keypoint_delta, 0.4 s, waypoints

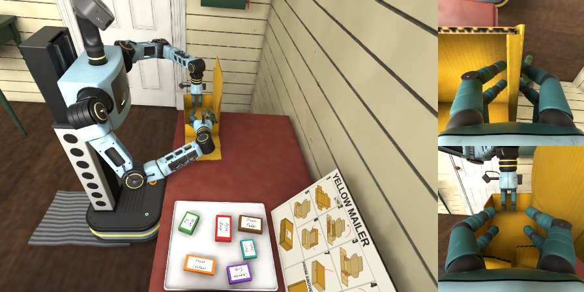R -31 717 945, -13 9 99, 99 0 13, 46, tips 18 -31 131, 19 31 131, -19 30 131, -19 -30 131. L -66 790 1144, 0 100 0, -13 0 99, 13, tips 19 15 131, 19 -15 131, -19 -14 131, -19 15 130. Base. Camera 1594, 5 69 72, 100 -8 0

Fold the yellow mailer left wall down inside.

R500490497496498501505496502t500498500i500503500m500507500r500494500 L502507498500500491497501517t500482492i500526487m500526487r500475487
